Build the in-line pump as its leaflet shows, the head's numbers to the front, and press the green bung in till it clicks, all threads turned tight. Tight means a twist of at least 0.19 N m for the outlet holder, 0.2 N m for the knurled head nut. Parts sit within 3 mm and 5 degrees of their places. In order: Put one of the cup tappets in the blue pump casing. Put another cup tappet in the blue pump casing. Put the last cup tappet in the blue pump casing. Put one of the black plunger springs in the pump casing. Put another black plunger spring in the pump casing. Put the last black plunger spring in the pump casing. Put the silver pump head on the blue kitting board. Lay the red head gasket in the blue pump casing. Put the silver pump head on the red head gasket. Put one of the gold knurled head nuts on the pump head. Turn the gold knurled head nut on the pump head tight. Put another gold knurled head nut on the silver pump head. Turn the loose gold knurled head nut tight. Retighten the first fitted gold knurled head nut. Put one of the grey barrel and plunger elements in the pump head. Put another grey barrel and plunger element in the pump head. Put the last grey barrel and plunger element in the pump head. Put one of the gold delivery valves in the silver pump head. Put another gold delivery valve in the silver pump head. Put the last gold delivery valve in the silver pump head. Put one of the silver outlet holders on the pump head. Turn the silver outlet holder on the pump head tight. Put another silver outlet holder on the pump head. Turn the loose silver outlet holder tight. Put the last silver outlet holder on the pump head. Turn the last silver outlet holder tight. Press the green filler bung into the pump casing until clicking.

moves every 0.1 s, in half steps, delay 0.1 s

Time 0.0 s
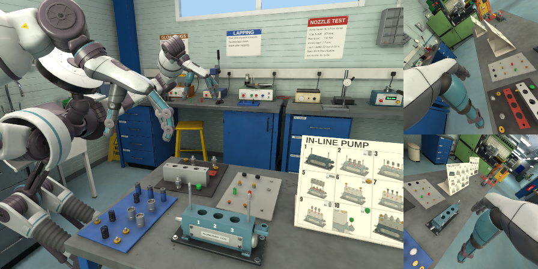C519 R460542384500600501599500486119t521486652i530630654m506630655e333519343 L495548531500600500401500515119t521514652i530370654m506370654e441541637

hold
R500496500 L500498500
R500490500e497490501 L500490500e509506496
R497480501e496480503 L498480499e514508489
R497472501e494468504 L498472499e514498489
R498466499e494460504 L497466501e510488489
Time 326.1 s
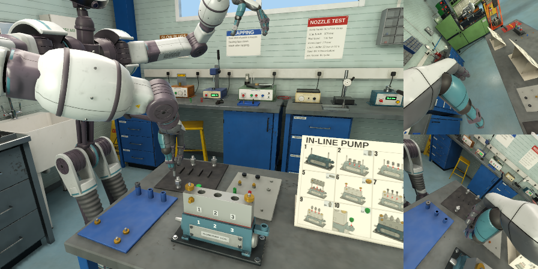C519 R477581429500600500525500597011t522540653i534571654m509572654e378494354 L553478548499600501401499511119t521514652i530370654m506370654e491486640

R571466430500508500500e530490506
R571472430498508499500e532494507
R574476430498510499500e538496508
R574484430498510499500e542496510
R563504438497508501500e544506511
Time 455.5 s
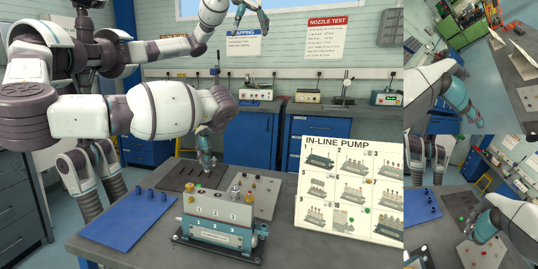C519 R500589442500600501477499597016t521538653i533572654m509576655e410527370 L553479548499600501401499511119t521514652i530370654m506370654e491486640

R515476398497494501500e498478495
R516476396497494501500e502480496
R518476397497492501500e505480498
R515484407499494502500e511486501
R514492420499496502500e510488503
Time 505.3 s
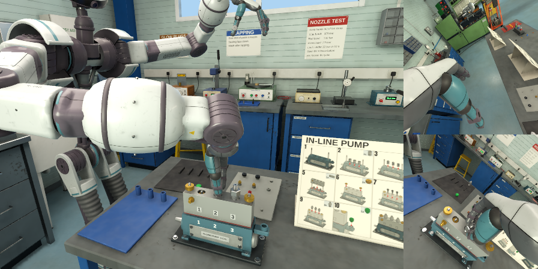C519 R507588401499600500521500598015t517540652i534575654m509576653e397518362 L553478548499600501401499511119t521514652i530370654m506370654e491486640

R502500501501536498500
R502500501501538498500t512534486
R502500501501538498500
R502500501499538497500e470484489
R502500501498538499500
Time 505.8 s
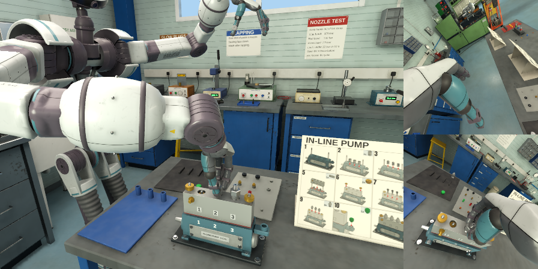C519 R507588402500600500554500584015t515540652i534574654m509576654e386516358 L553478548499600501401499511119t521514652i530370654m506370654e491486640

R504500502500538500500t515534486
R503500499501538498500
R503500499499538497500t517535486m498485493
R503500499498536499500
R504500500500524500500t519535486m498484493
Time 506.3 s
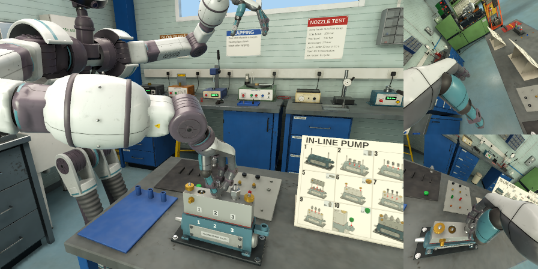C519 R507588402500600500579500562015t513540652i534573654m509577654e380513356 L553478548499600501401499511119t521514652i530370654m506370654e491486640

hold
Rt521535485
hold
Rt517527491i497488496m500488495
R503498499t506509498i499496498m500496498
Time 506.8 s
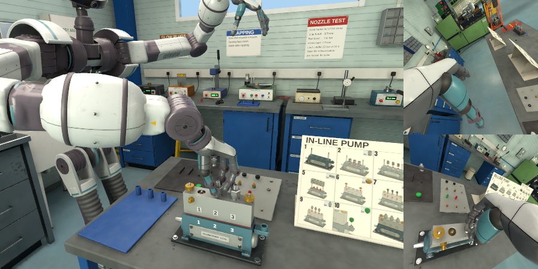C519 R507588402500600501582500557015t513540652i534573654m507577654e380513356 L553478548499600501401499511119t521514652i530370654m506370654e491486640

Rt500499500i500501500m500501500
hold
Rm500501500
Rt501501500i500501500m500501500
R500500500500496500500t501499500i500503500m500503500
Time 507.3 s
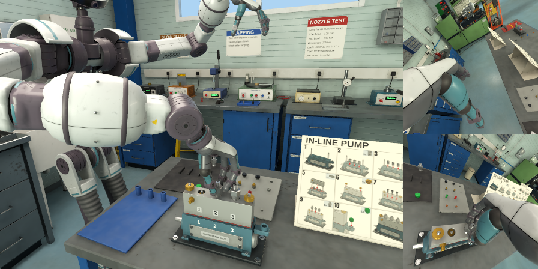C519 R508588402500600500583500556019t512537652i535575654m507578654e380513356 L554478548499600501401499511119t521514652i530370654m506370654e491486640

R500500500500472500500t503494500i499508500m500507500
R500502500500448500500t507492500i499510500m501507500e528540512
R500502500500434500500t507495501i499506501e539566520
R499504497499420502500m501501501e559576530
R501502498499404502500t502501501
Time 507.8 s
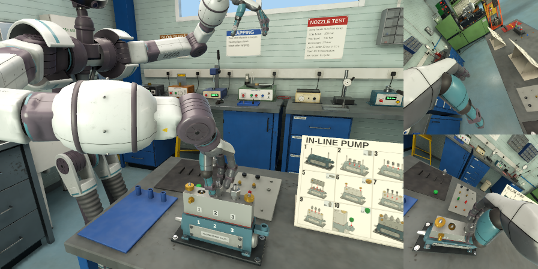C519 R507588402501600500555500584035t520530653i534586655m508585654e384520358 L553479548499600501401499511119t521514652i530370654m506370654e491486640

R500502500501396503500
R501498503500394504500t501501500
R501498503498422504500
R501498503498464504500
hold
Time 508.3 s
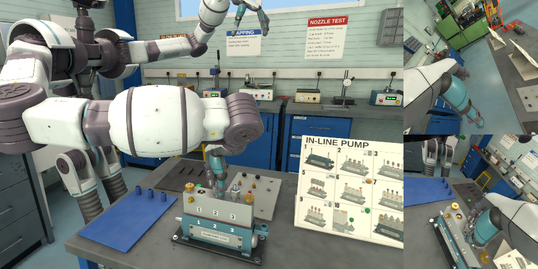C519 R508588402501600501477500597034t521531653i533585655m509585655e407528368 L554479548499600501401499511119t521514652i530370654m506370654e491486640

hold
Ri500498500m501499500
Rt500504500i500495500m501495500
Rt500507500i500492500m500492500
Rt500510500m500490500
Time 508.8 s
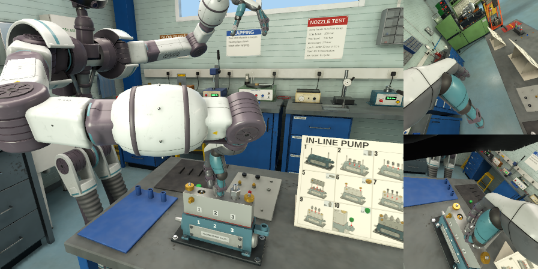C519 R507588401500600500476500597028t521533653i533582655m509582655e408528369 L553479548499600501401499511119t521514652i530370654m506370654e491486640

R502500501t500509500i500494500m500494500
R500500500500504500500t500501499i500498499m500499499
R500502500500516500500t501513495i499493497m499493496
R500502500500528500500t502526490i498488495m499487493e473496487
R500500500500534500500
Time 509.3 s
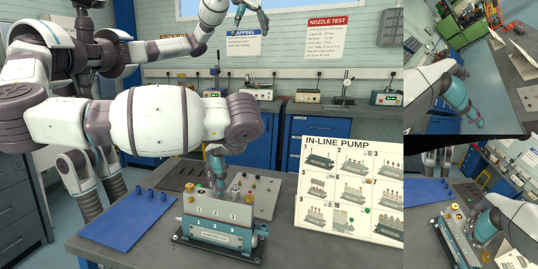C519 R507588402500600500484500599018t521538653i533575654m509577654e407528368 L553479548499600501401499511119t521514652i530370654m506370654e491486640

R500498500501536498500t504526491m499486494
R502498501501536498500t506529490i498488496m498484493
R503498499501538498500t508532488i498487496m498482492
R504498500501538498500t509534486m498480491
R504498500501538498500
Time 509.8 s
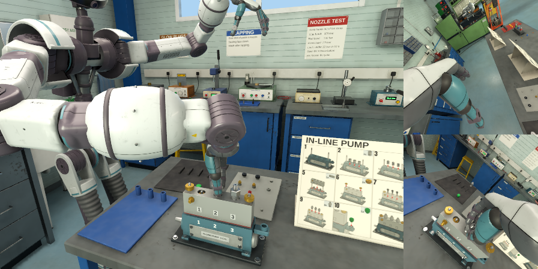C519 R507588402499600500517500599015t516540652i534572653m508578654e398528364 L553478548499600501401499511119t521514652i530370654m506370654e491486640

R504498500499538497500t511533487i497488495e462490486
R504498500499538497500
R504498500499538497500t514532487
R506498501500538500500
R507498499500538500500t517531488
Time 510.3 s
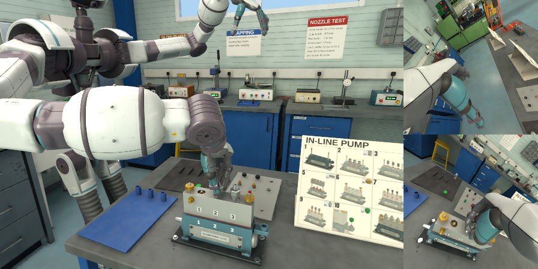C519 R507588402499600500551500586011t512542651i535570653m507577654e387526360 L553478548499600501401499511119t521514652i530370654m506370654e491486640

R507498499499538497500
R508498497499540497500t520530488i496491496
R508498497499538497500t521529489i496492497m500482492e474484489
R509498496499526497500
Rt523529489i496493497
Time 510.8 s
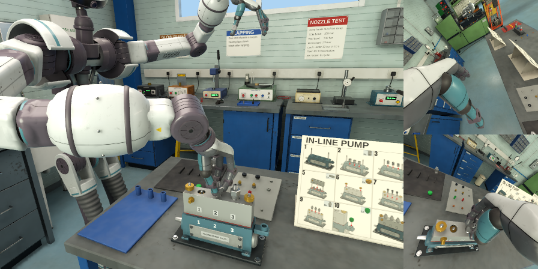C519 R506588402500600500573500569011t511542651i535568653m507578654e380524358 L553478548499600501401499511119t521514652i530370654m506370654e491486640

Rt524528490
Rt525528490
Rt516522493i498495498m500486494
Rt507507499i499498499m500495498
R510496494t499500500i500501500m500499500
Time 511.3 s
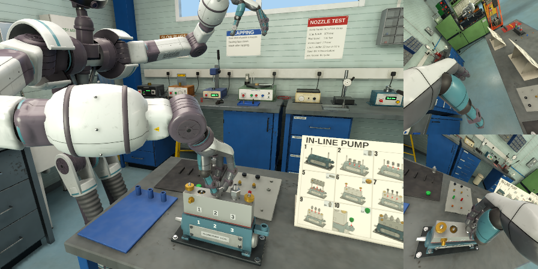C519 R506588402500600500573500568012t511541651i535569653m507578655e380524358 L553478548500600501401499511119t521514652i530370654m506370654e491486640

Rt500499500m500501500
hold
R510496494500504500500t501499500i499502500
Rt501498500i500504500m500502500
Rt504493501i500512501m500506500
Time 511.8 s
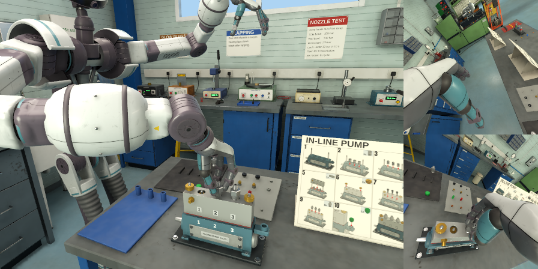C519 R506588402500600500574500567016t510539651i535570653m507580655e380524358 L553478548500600501401499511119t521514652i530370654m506370654e491486640

R507500495t509490501i500514500m501508499
Rt508494502i497513501m501505500
Rt506498501i498505501m501500500
Ri499500501
hold
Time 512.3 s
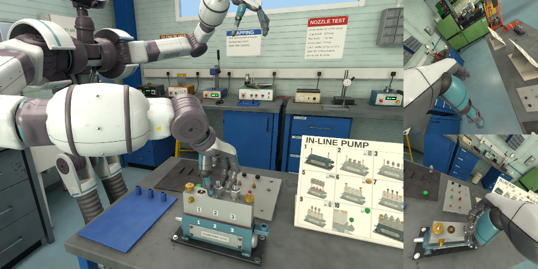C519 R508588402500600500575500566035t520530653i534586654m509586654e380524358 L553478548499600501401499511119t521514652i530370654m506370654e491486640

Rt501500500i500499500
R502500501
hold
hold
hold
R499478502t500498500i500502500m501502500
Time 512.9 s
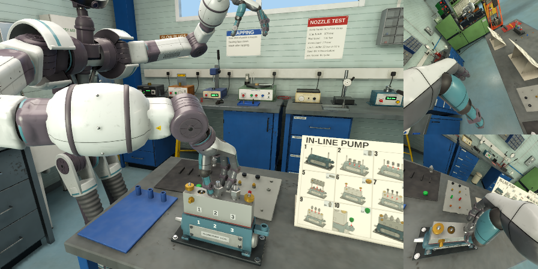C519 R508588402500600500575500566035t521531653i534585654m509586654e380524358 L554479548499600501401499511119t521514652i530370654m506370654e491486640

R499458502t500494500i500506500m501506500
R502452510m500506500
R500464522500498500500
R502480550500494500500
R505494579500492500500
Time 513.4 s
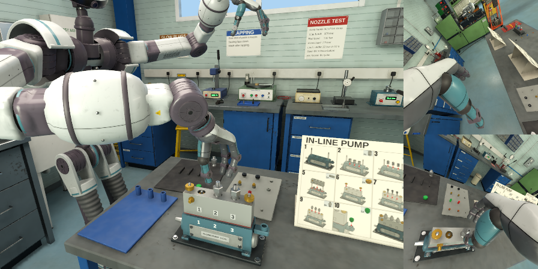C519 R507579405500600500574500567046t521525653i534591654m509592655e381521357 L553479548499600501401499511119t521514652i530370654m506370654e491486640

R506506599499490502500e538506510
R505514606499488502500e541506512
R504516607500488500500e544512515
R503520605500488500500e545518518
R505522606503488499500e547520522
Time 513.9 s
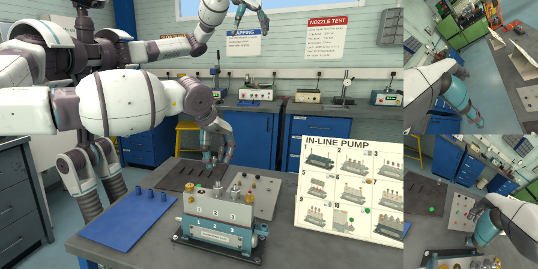C519 R508581429500600499568501573046t521525653i534591654m509592655e390523360 L554479548499600501401499511119t521514652i530370654m506370654e491486640

R505524606503488499500
R503526605500488500500
R503526605500490500500
R505526606500490500500
R506528604501488498500e558522536
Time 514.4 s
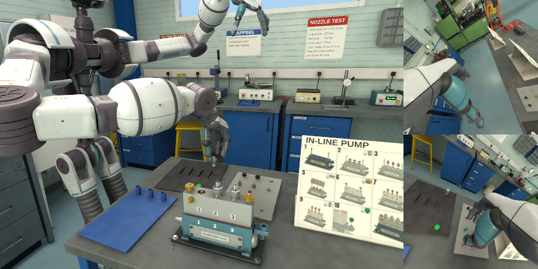C519 R509588461500600500559500581047t521525653i534591654m509592655e408531370 L554479548499600501401499511119t521514652i530370654m506370654e491486640

R504530603501488498500e559522539
R504528603501488498500e559524543
R501530604500488500500e559528548
R504530603500488500500e559528552
R504534603500488500500e557530556
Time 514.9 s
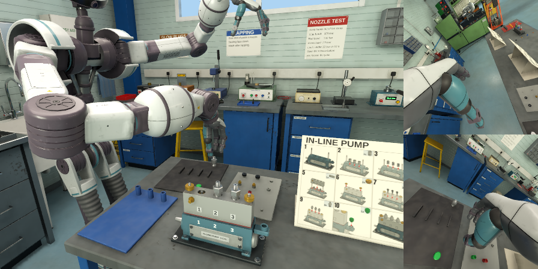C519 R509595486500600500550500586047t521525653i534591654m509592655e421536379 L553478548499600501401499511119t521514652i530370654m506370654e491486640

R504534603501488498500e555528559
R505534601501490498500e552528562
R503536600500490500500e550530565
R502540593500490500500e544530565
R503540582501490498500e536528558
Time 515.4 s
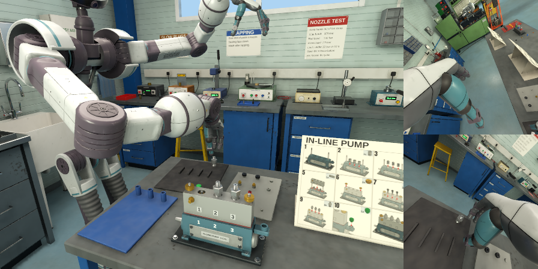C519 R509605513499600499541501591047t521525653i534591654m509592655e436544396 L553478548499600501401499511119t521514652i530370654m506370654e491486640

R503534555501494498500
R499530529
R498516508
R499506502
hold
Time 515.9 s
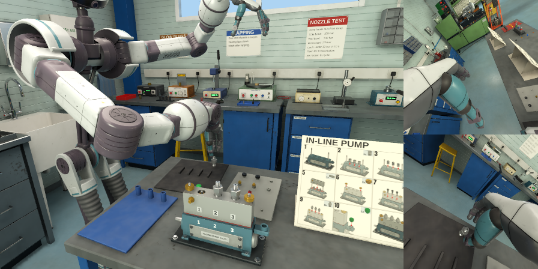C519 R510613527500600500537501593047t521525653i534591654m509592655e441549406 L553479548499600501401499511119t521514652i530370654m506370654e491486640

R500500500
hold
hold
hold
R503500499
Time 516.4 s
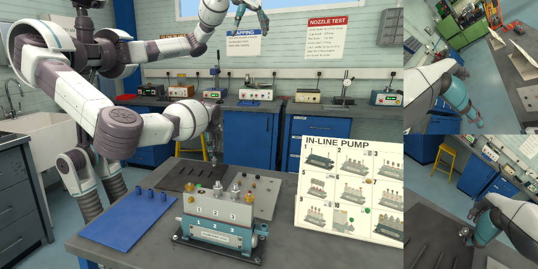C519 R510613527500600500537500593047t521525653i534591654m509592655e441549406 L554479548499600501401499511119t521514652i530370654m506370654e491486640

hold
hold
hold
R500514500t501504500i500497500m500496500
R499528502t501506500i500495500m500495500
R499536502m500495500
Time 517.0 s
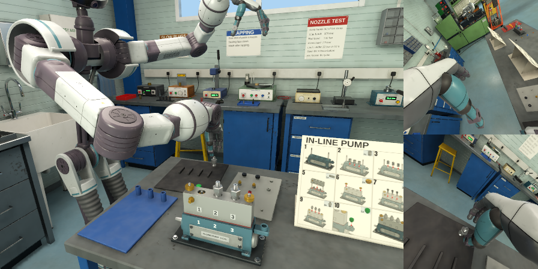C519 R510614527500600500537500593045t521526653i534591654m509591655e441550407 L553478548499600501401499511119t521514652i530370654m506370654e491486640

R499536502t500504500i500495500m500495500
R500534500t500503500i500495500m500495500
R498528499t500503500i500495500m500495500
R498516499t500503500i500495500m500495500
Rt500504500i500495500m500495500
